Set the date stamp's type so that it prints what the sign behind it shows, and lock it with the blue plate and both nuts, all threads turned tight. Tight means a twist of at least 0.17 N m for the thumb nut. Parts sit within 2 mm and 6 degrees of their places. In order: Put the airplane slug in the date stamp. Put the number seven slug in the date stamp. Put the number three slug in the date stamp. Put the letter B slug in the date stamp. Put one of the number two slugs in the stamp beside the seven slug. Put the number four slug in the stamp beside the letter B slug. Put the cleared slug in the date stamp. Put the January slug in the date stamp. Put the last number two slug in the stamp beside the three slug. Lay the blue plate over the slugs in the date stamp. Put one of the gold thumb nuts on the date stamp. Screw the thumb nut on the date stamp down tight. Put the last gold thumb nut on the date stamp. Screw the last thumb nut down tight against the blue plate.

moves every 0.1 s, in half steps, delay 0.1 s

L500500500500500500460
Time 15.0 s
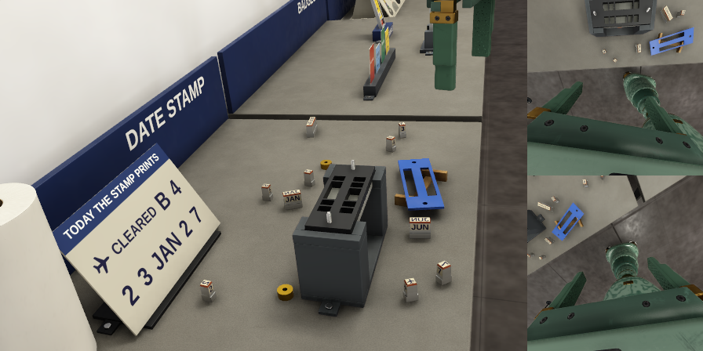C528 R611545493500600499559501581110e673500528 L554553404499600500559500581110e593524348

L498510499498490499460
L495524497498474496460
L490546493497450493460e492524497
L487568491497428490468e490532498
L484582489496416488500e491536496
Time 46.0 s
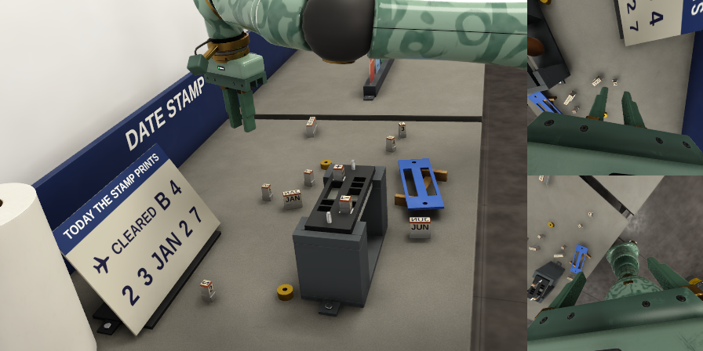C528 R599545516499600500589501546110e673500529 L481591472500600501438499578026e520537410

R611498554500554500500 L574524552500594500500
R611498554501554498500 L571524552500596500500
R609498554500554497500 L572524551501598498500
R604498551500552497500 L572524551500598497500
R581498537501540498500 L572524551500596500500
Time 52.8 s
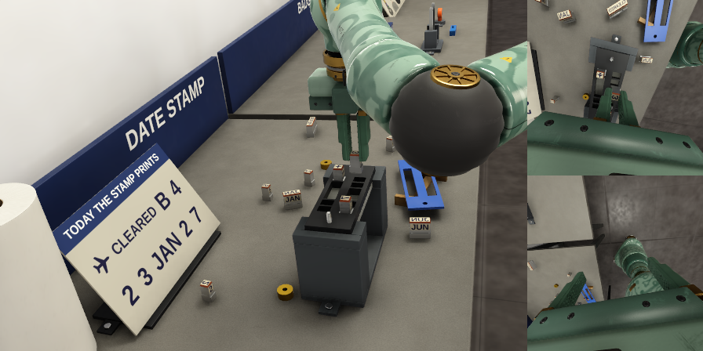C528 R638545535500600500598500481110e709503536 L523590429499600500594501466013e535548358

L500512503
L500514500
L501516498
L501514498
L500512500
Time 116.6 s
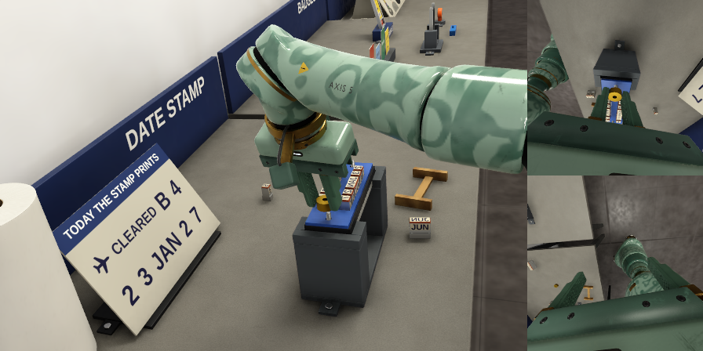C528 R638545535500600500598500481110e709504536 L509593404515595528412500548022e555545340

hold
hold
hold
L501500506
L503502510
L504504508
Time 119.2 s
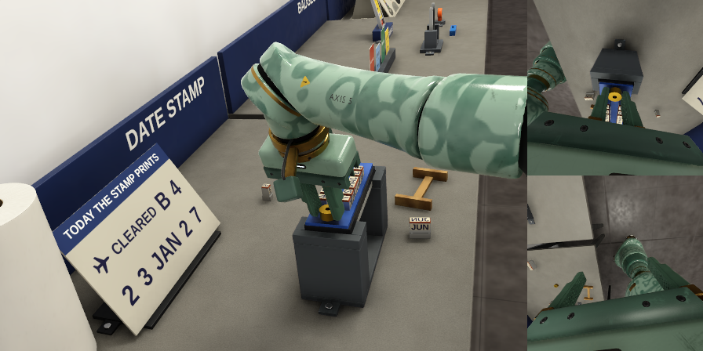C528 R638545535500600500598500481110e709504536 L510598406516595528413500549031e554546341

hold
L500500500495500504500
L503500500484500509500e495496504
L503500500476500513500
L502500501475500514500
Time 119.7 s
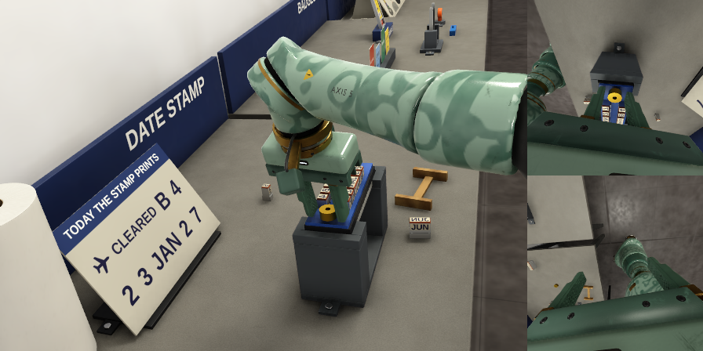C528 R638545535500600500598500481110e709504536 L510599406510598518413500548035e553545342

L502500501476500513500
L503498500478500514500
L501498498482506512500
L501500498491516506500e492508504
L500500500497518500478
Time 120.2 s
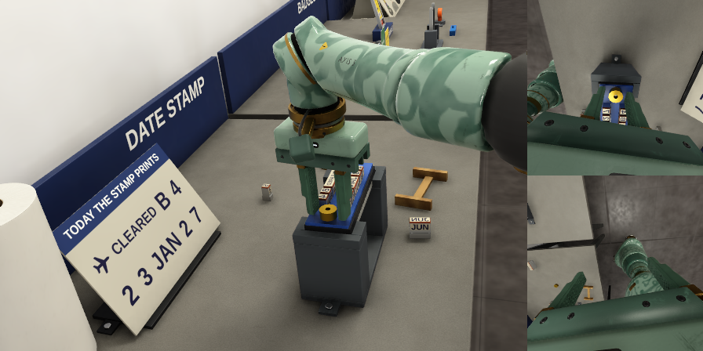C528 R638545535500600500598500481110e709504536 L511599406500600501415500553035e550543344

L500500500500510500500
hold
hold
L501500498500518500500
L501500498500550500500
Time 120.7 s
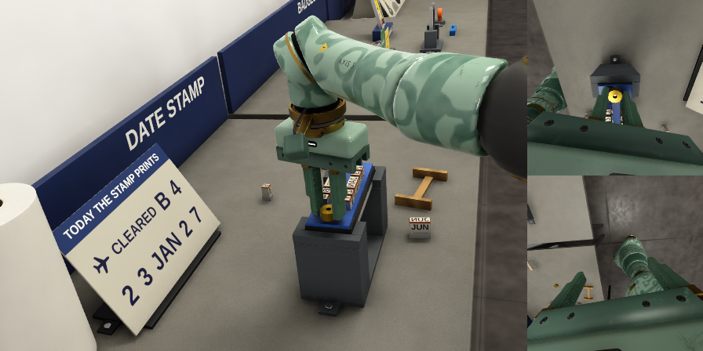C528 R638545535500600500598500481110e709504536 L510599406500600501421500561023e550544344

L501500498500580500500e501512498
L500500500502602501500
L502500501502614501500e497526500
L503500500502618501500
L503500500502620501500e499522502
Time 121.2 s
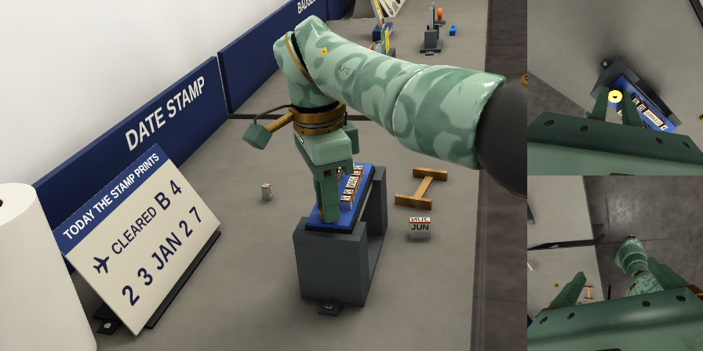C528 R638545535500600500598500481110e709503536 L510599406500600501502499600023e549548344

L501500498503620500500
L501500498503620500500e499528502
L503500500503618500500
L503500500503618500500e497520500
L503500500503620500500e500524503
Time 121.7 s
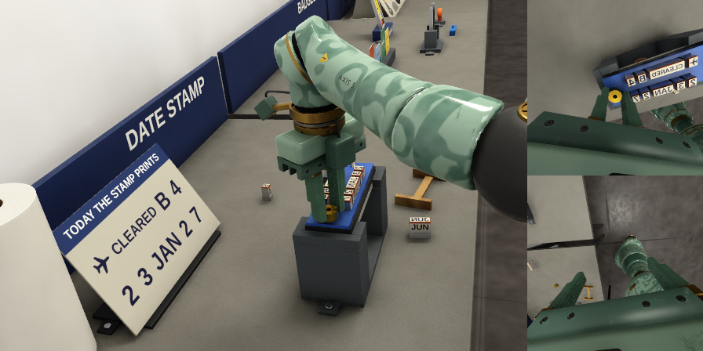C528 R638545535500600500598500481110e709504536 L510599406500600501591500542023e549554345

L501500498503618500500
Re499500502 L501500498503618500500e499526504
L501500498501620498500
L500502500500620500500e498528506
L500502500502618501500
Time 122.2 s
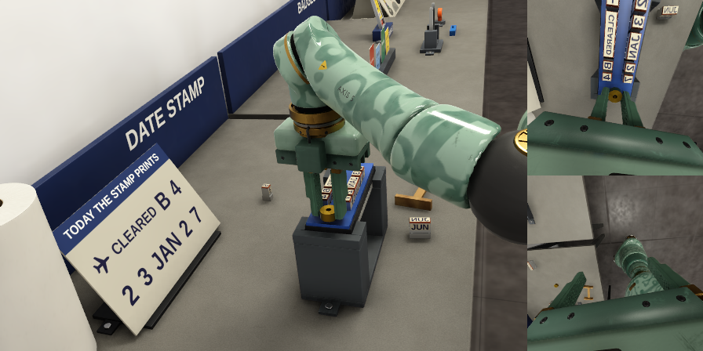C528 R638545535500600500598500481110e709504536 L511599406500600501578500437023e548561346

L500502500502618501500e500530507
L500502500502618501500
L500502500503620500500
L500502500503618500500e503508500
L500502500504618501500e504502498
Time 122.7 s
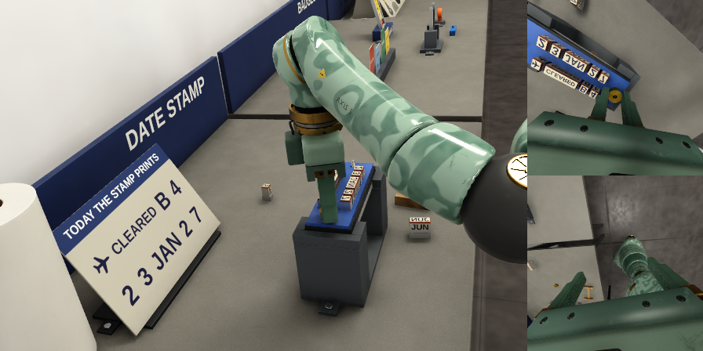C528 R638545535500600500598500481110e709504536 L510599406500600500467500406023e548565347

L500502500503618500500e502498497
L502502501503618500500
L502502501503618500500e503506500
L502502501503618500500
L502502501504610498500
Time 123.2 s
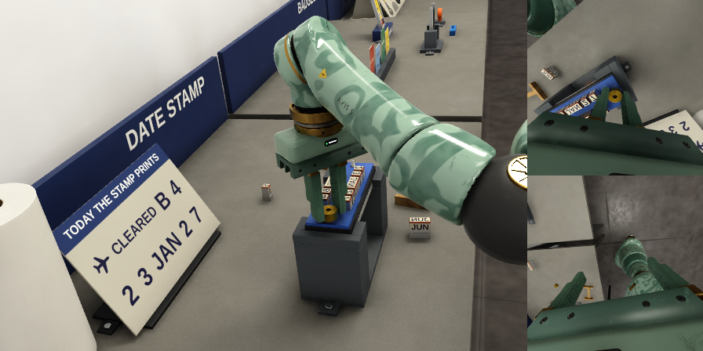C528 R638545535500600500598500481110e709504536 L510599406499600500403500477023e548566347

L502502501504594498500e500524507
L502502501501564498500
L502502501501530498500
hold
hold
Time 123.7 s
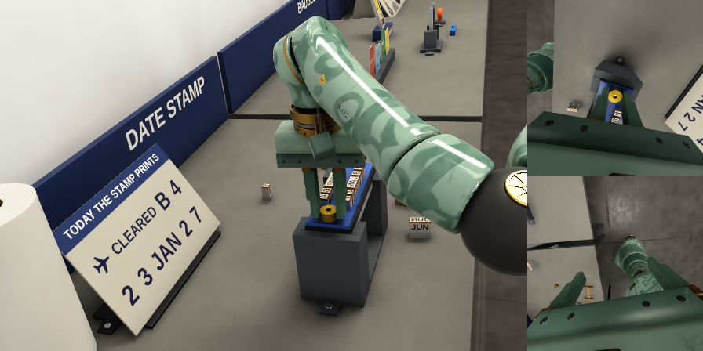C528 R638545535500600500598500481110e709504536 L510599406500600501403500526022e548569348

L502502501501500498513
hold
hold
L500498500500498500500
hold
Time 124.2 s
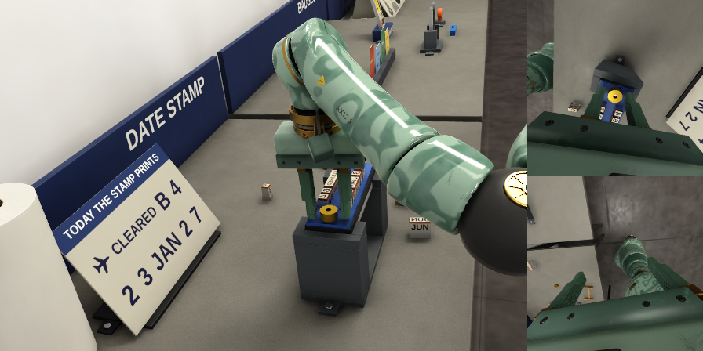C528 R638545535500600500598500481110e709504536 L510599406500600501403500526035e548569348

L501490498
L502484497500494500500
L502488497500468500500
L501492498500436500500e501484496
L501496498498406499500e502484494
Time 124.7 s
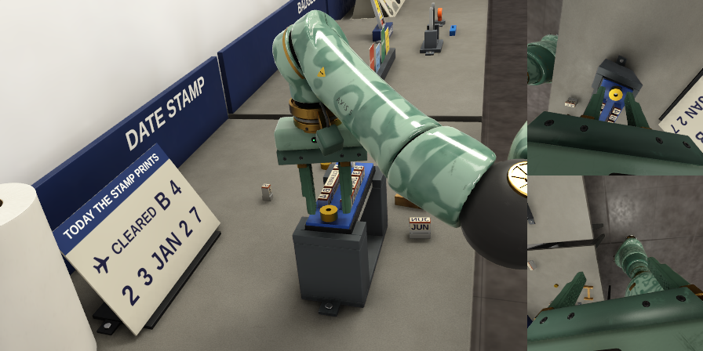C528 R638545535500600500598500481110e709504536 L511596405500600501400500501035e548566347

L501498498498390499500
L501500498500384500500
L503500500500382500500e504474491
L503498500498380499500
L502498501498382499500e501476496
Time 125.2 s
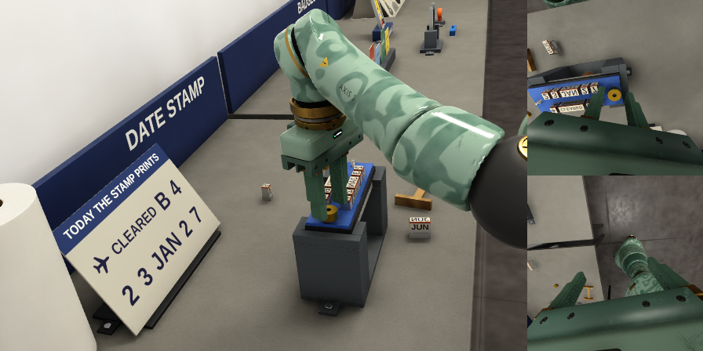C528 R638545535500600500598500481110e709505536 L511596405501600501452501412035e549558345

L502498501498382499500
L503500500498384499500e501478496
L502500501498384499500
L502500501500382500500e501484498
L500500500500382500500
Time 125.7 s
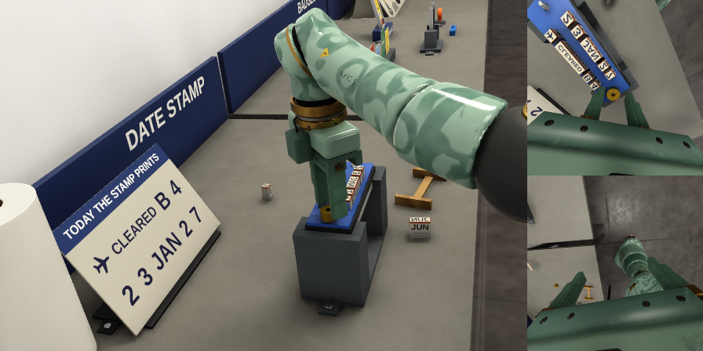C528 R638545535500600500598500481110e709504536 L511596406501600501557501418035e549552344

L500498500498380499500
L500498500498380499500e499476502
L499500502498382499500
L499500502498382499500e500482500
L500498500498382499500
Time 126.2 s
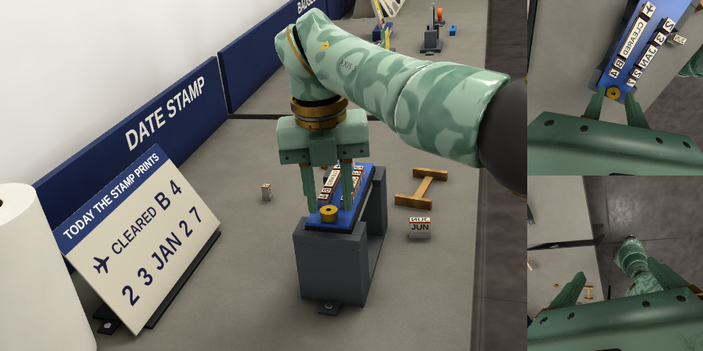C528 R638545535500600500598500481110e709504536 L511596406501600501596499526035e549546344

L500498500500382500500e503478500
L500500500500382500500
L498500499498382499500e502478501
L498498499498382499500
L498498499500382500500e502482501
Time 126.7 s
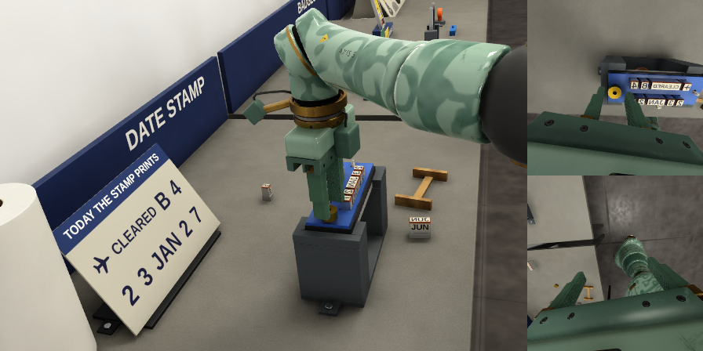C528 R638545535500600500598500481110e709504536 L511596406500600501519499598035e550539345

L500498497500382500500
L500500497500382500500e503478502
L501500498498384499500
L500504500498398499500e500482503
L500508500500420500500
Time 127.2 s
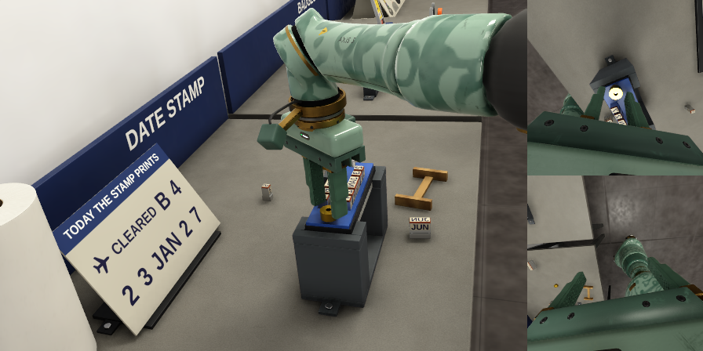C528 R638545535500600500598500481110e709504536 L511597406501600501431500573035e550534345

L501510498502454501500
L501510498500484500477
hold
hold
hold
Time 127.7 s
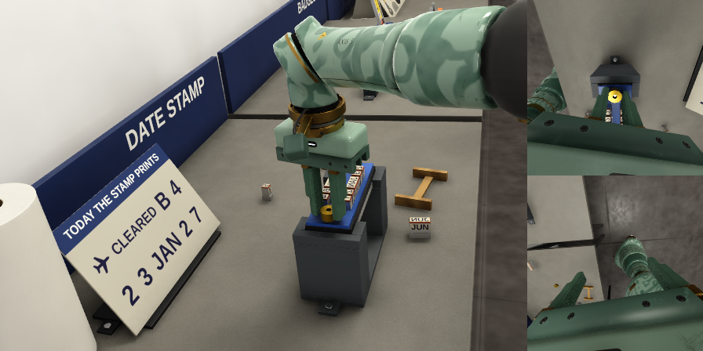C528 R638545535500600500598500481110e709504536 L510599406500600501417500556023e550533346

L503502500500506500500
L503502500500534500500
L502502501500566500500
L502502501502594501500e499526494
L503502502502612501500
L504502501503620500500e501526496
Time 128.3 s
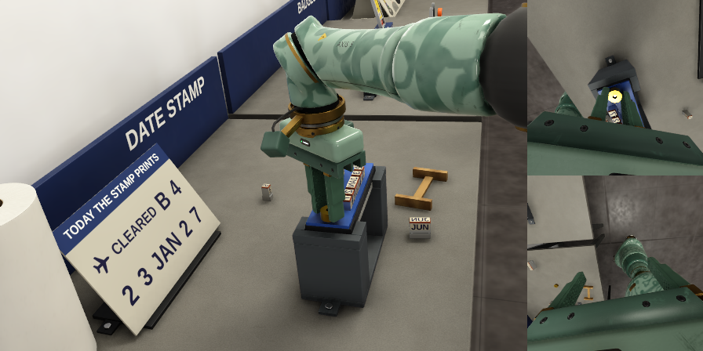C528 R638545535500600500598500481110e709504536 L510599406500600500468500595022e550536345

L504502501503622500500
L504502501503620500500e501526496
L507502500503622500500
L507502500503620500500e502528494
L507502500503620500500
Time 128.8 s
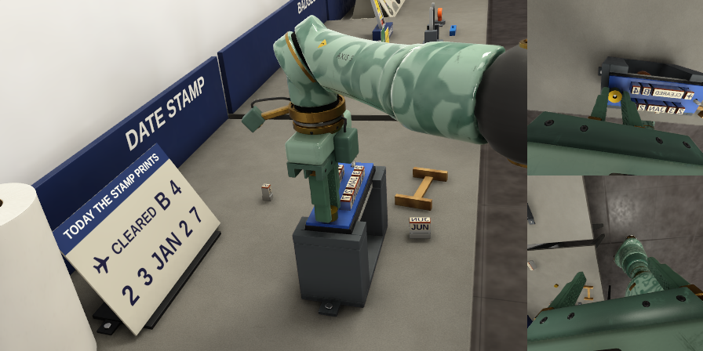C528 R638545535500600500598500481110e709504536 L510599406500600500571500571022e549543344

L508502499503622500500
L507502497501614498500e502522497
L507502497501572498500
hold
L507502497500506497500
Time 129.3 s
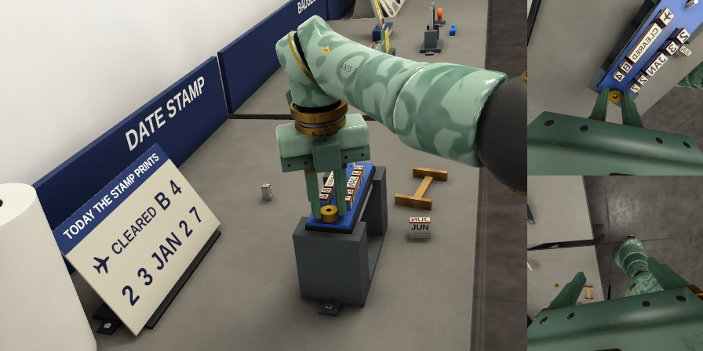C528 R638545535500600500598500481110e709504536 L511599406499600501600501503022e550547344

hold
hold
L507502497500550497500
L508502496501600498500e499522502
L506502495501620498500e499528502
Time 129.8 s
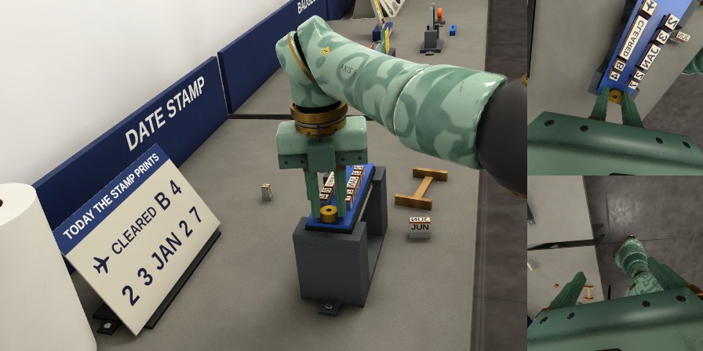C528 R638545535500600500598500481110e709504536 L511599406499600501595501468022e550549344

L506502495501622498500e499524502
L506502495500620500500e500522500
L503502495500622500500e502522501
L503502495500622500500
Re500502500 L503502495502620501500e502524501
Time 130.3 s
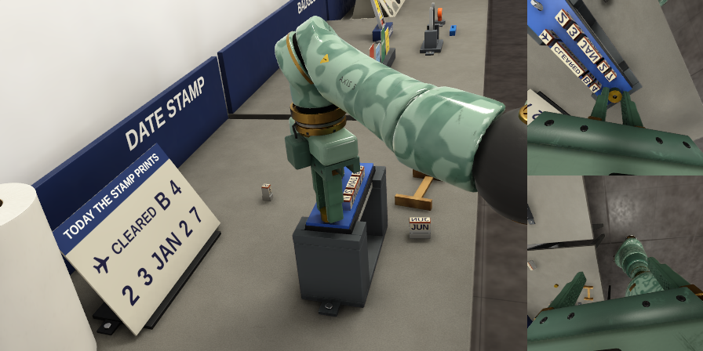C528 R638545535500600500598500481110e709504536 L511599406500600501501501400022e549554344

L502502497502620501500
L501504496502622501500e500526503
Re500496497 L501504496503622500500e499532504
L501504498503620500500
L501504498503620500500e500530507
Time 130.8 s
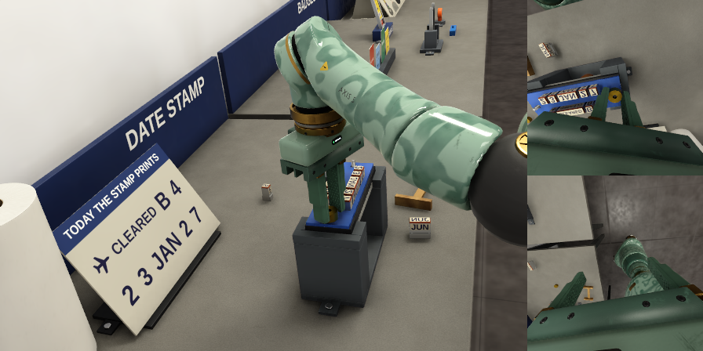C528 R638545535500600500598500481110e709503536 L511599405500600501411500455022e549561346

L501504498503618500500
L502504501503604500500
L502504501501584498500e500526507
L502504501501550498500
hold
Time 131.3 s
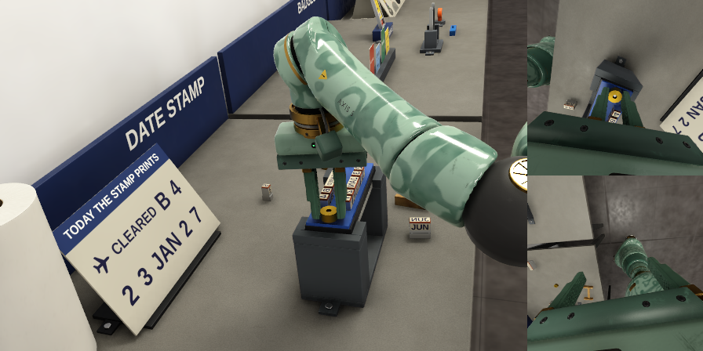C528 R638545535500600500598500481110e709503536 L510599405500600501403500525022e548566347

L503504500501504498500
hold
L502504501501502498513
hold
hold
hold
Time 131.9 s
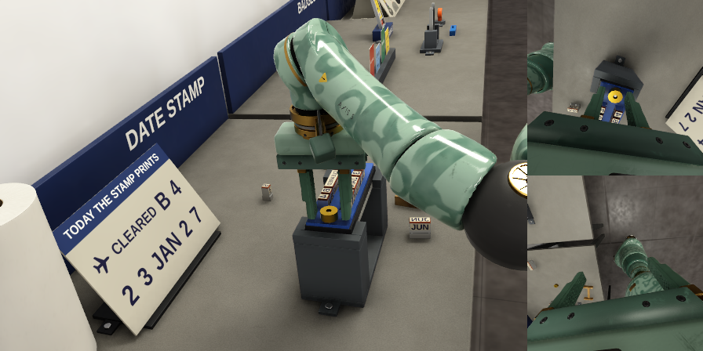C528 R638545535500600500598500481110e709503536 L510599406500600501403500526035e548567348

L501496498
L501490498
L501484498500494500500
L501486498500466500500
L503492500500434500500
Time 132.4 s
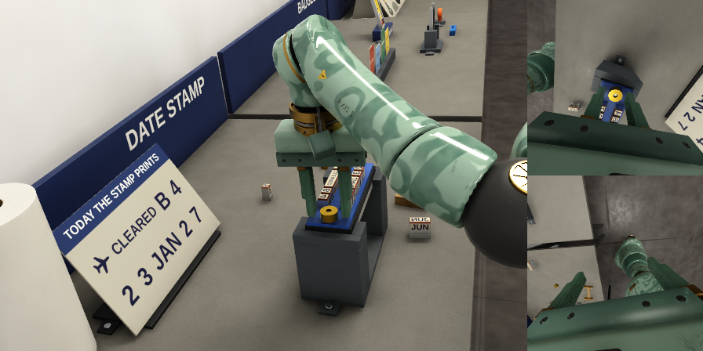C528 R638545535500600500598500481110e709503536 L511597405500600501401500515035e548565347

L503496500498408499500e500476493
L501498498498392499500
L501498498498382499500e502478494
L503498500500382500500
L503500500500382500500e506480492
